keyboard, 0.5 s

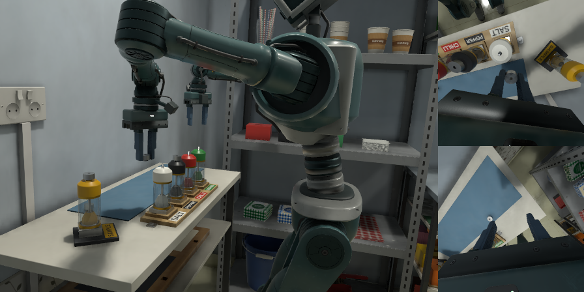R -81 163 1431, 0 100 0, 72 0 69, 65. L -185 198 912, 0 100 0, -70 0 -71, 25. Base. Camera 369, 1 18 98, 100 -5 0

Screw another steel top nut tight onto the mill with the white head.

L> d25 r9 w4 q47 x24
